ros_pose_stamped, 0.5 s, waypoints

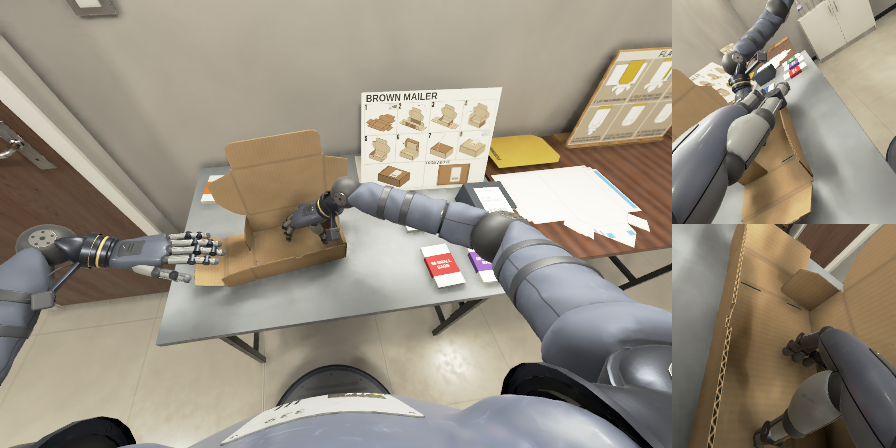R 522 33 16, 1 1 -100, 22 97 2, 90, tips 15 -6 125, 21 99 126, 4 99 125, -13 100 122, -27 98 106. L 386 291 115, -5 -38 -92, -12 92 -37, 29, tips 61 -101 75, 27 -141 99, 5 -149 106, -17 -143 100, -40 -123 85. Base. Head -6 54. Camera 119 -9 628, 59 -6 -81, -11 -99 0
right_pose: {position: {x: 0.5221, y: 0.0333, z: 0.0164}, orientation: {x: 0.113, y: 0.994, z: 0.008, w: 0.006}}
right_gripper: {position: 0.0899}
right_thumb: {thumb_x: 0.0152, thumb_y: -0.0057, thumb_z: 0.1247}
right_index: {index_x: 0.0210, index_y: 0.0991, index_z: 0.1255}
right_middle: {middle_x: 0.0041, middle_y: 0.0992, middle_z: 0.1253}
right_ring: {ring_x: -0.0126, ring_y: 0.0997, ring_z: 0.1215}
right_little: {little_x: -0.0274, little_y: 0.0980, little_z: 0.1056}
left_pose: {position: {x: 0.3862, y: 0.2911, z: 0.1147}, orientation: {x: 0.052, y: -0.979, z: 0.192, w: 0.037}}
left_gripper: {position: 0.0287}
left_thumb: {thumb_x: 0.0608, thumb_y: -0.1013, thumb_z: 0.0748}
left_index: {index_x: 0.0269, index_y: -0.1411, index_z: 0.0993}
left_middle: {middle_x: 0.0047, middle_y: -0.1490, middle_z: 0.1062}
left_ring: {ring_x: -0.0173, ring_y: -0.1431, ring_z: 0.0998}
left_little: {little_x: -0.0399, little_y: -0.1231, little_z: 0.0847}
base: {forward: 0.0000, left: 0.0000, turn_left: 0.000}
head: {pan: -0.106, tilt: 0.941}

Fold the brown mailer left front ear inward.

right_pose: {position: {x: 0.5222, y: 0.0310, z: 0.0046}, orientation: {x: 0.114, y: 0.993, z: -0.009, w: -0.001}}
right_gripper: {position: 0.0941}
right_thumb: {thumb_x: 0.0152, thumb_y: -0.0056, thumb_z: 0.1237}
right_index: {index_x: 0.0210, index_y: 0.0997, index_z: 0.1258}
right_middle: {middle_x: 0.0011, middle_y: 0.1073, middle_z: 0.1264}
right_ring: {ring_x: -0.0126, ring_y: 0.0998, ring_z: 0.1215}
right_little: {little_x: -0.0276, little_y: 0.0994, little_z: 0.1049}
left_pose: {position: {x: 0.3883, y: 0.2918, z: 0.1135}, orientation: {x: 0.052, y: -0.979, z: 0.192, w: 0.038}}
left_gripper: {position: 0.0000}
left_thumb: {thumb_x: 0.0333, thumb_y: -0.0791, thumb_z: 0.0953}
left_index: {index_x: 0.0285, index_y: -0.1097, index_z: 0.1209}
left_middle: {middle_x: 0.0057, middle_y: -0.0395, middle_z: 0.0678}
left_ring: {ring_x: -0.0095, ring_y: -0.0366, ring_z: 0.0617}
left_little: {little_x: -0.0221, little_y: -0.0372, little_z: 0.0551}
base: {forward: 0.0001, left: 0.0000, turn_left: 0.000}
head: {pan: -0.103, tilt: 0.940}
